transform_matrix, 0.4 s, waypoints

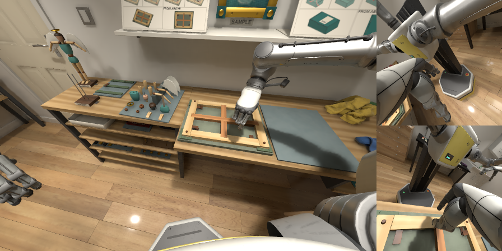R 459 -298 128, -7 1 -100, -68 73 6, 15, tips 15 29 134, 16 72 136, 7 47 80, -11 43 71. L 306 361 219, 0 0 -100, 71 71 0, 104, tips 9 10 133, 25 -112 135, 6 -113 135, -11 -113 131. Base. Head -9 46. Camera 133 -14 503, 69 -11 -72, -16 -99 0
right matrix: -0.732 -0.677 -0.073 0.459 -0.680 0.734 0.013 -0.298 0.044 0.059 -0.997 0.128; gripper: 0.015; thumb: 0.015 0.029 0.134; index: 0.016 0.072 0.136; middle: 0.007 0.047 0.080; ring: -0.011 0.043 0.071
left matrix: -0.705 0.709 0.003 0.306 0.709 0.705 0.003 0.361 0.000 0.004 -1.000 0.219; gripper: 0.104; thumb: 0.009 0.010 0.133; index: 0.025 -0.112 0.135; middle: 0.006 -0.113 0.135; ring: -0.011 -0.113 0.131
base: 0.000 0.000 0.000
head: -0.163 0.800

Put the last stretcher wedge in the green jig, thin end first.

right matrix: -0.732 -0.677 -0.073 0.459 -0.680 0.734 0.012 -0.298 0.045 0.058 -0.997 0.128
left matrix: -0.705 0.709 0.003 0.306 0.709 0.705 0.003 0.361 0.000 0.004 -1.000 0.218
base: 0.036 0.077 0.000
head: -0.165 0.800
